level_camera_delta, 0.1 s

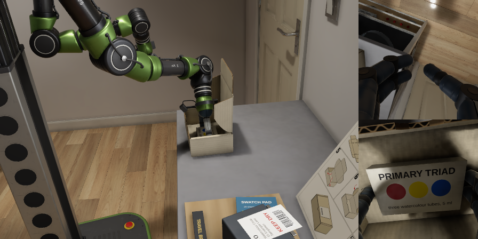R 45 624 1035, 3 100 2, -6 -1 100, 117, tips 0 -67 146, 12 67 147, -12 67 147. L -155 492 1328, 16 98 -14, -23 17 96, 14, tips 0 16 146, 12 -15 147, -12 -16 147. Base. Camera 1423, -4 47 88, 100 9 0

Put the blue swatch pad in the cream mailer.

R500500500500500500509t500494500i500505500m500505500 L500500500500500500499t500500500i500500500m500500500 B500500500
